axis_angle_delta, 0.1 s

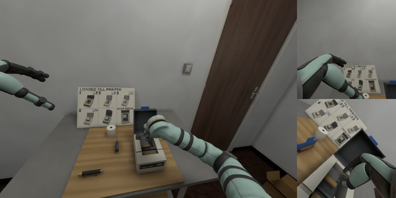R 535 -325 933, 11 -4 -99, 93 -35 12, 7, tips 13 25 104, 13 53 104, 5 36 61. L 476 8 1266, 37 -70 -61, -91 -13 -40, 81, tips 13 10 103, 18 -89 104, 3 -89 105. Base. Camera 163 -52 1367, 74 -53 -41, -54 -84 9

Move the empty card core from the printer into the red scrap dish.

right position: 0.3 -0.2 -0.9; rotation: 0.53 0.85 -0.04 1.4; gripper: 1.3; thumb: -0.1 -0.3 0.1; index: -0.1 0.4 0.1; middle: 0.0 0.0 0.2
left position: 0.0 0.0 0.0
base: 0.0 0.0 0.0
